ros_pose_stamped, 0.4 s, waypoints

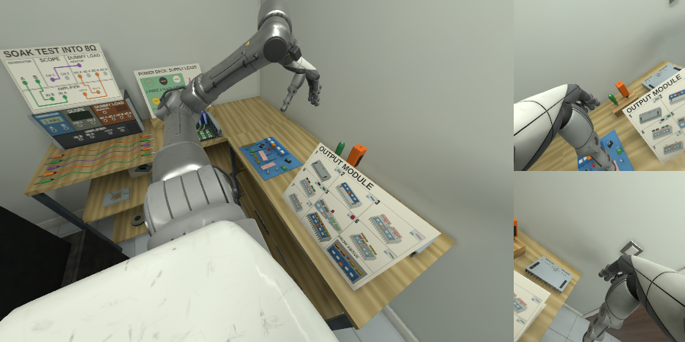R 559 -46 406, 0 0 -100, 100 0 0, 104, tips 9 -10 133, 25 112 135, 7 113 135, -11 113 131. L 469 500 420, 0 0 -100, -100 0 0, 104, tips 9 10 133, 25 -112 135, 6 -113 135, -11 -113 131. Base. Head 63 45. Camera 90 75 661, 32 63 -70, 89 -46 0
right_pose: {position: {x: 0.5591, y: -0.0460, z: 0.4055}, orientation: {x: 0.707, y: 0.707, z: -0.001, w: 0.000}}
right_gripper: {position: 0.1037}
right_thumb: {thumb_x: 0.0088, thumb_y: -0.0099, thumb_z: 0.1331}
right_index: {index_x: 0.0249, index_y: 0.1122, index_z: 0.1349}
right_middle: {middle_x: 0.0065, middle_y: 0.1127, middle_z: 0.1353}
right_ring: {ring_x: -0.0114, ring_y: 0.1131, ring_z: 0.1314}
left_pose: {position: {x: 0.4690, y: 0.5005, z: 0.4200}, orientation: {x: 0.707, y: -0.707, z: 0.000, w: 0.002}}
left_gripper: {position: 0.1037}
left_thumb: {thumb_x: 0.0088, thumb_y: 0.0099, thumb_z: 0.1331}
left_index: {index_x: 0.0249, index_y: -0.1125, index_z: 0.1348}
left_middle: {middle_x: 0.0065, middle_y: -0.1126, middle_z: 0.1353}
left_ring: {ring_x: -0.0114, ring_y: -0.1133, ring_z: 0.1313}
base: {forward: 0.0000, left: 0.0000, turn_left: 0.000}
head: {pan: 1.097, tilt: 0.779}

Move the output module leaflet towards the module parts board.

right_pose: {position: {x: 0.5599, y: -0.0464, z: 0.4052}, orientation: {x: 0.707, y: 0.707, z: -0.001, w: 0.000}}
left_pose: {position: {x: 0.4698, y: 0.5001, z: 0.4200}, orientation: {x: 0.707, y: -0.707, z: 0.000, w: 0.001}}
base: {forward: -0.0156, left: 0.1084, turn_left: -0.200}
